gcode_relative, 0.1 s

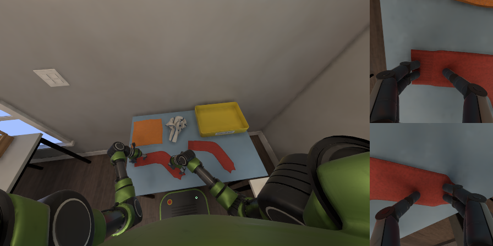R 318 17 799, -18 4 -98, -51 -86 6, 43, tips 0 -31 145, 12 30 147, -12 30 147. L 428 283 798, 0 2 -100, 8 -100 -2, 43, tips 0 31 145, 12 -30 147, -12 -30 147. Base. Head -8 56. Camera 100 -10 1706, 55 -8 -83, -14 -99 0

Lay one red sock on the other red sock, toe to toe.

T1 G91 G1 X0.5 Y0.5 Z-0.2 A0.0 B0.0 C0.0 S42.8
T1 M100 (thumb) 0.0 1.8 0.8
T1 M100 (index) 0.0 -2.7 0.0
T1 M100 (middle) 0.0 -2.7 0.0
T2 G91 G1 X-0.4 Y-0.6 Z0.2 A0.0 B0.0 C0.0 S42.6
T2 M100 (thumb) 0.0 -2.6 0.0
T2 M100 (index) 0.0 2.2 -0.1
T2 M100 (middle) 0.0 2.2 -0.1
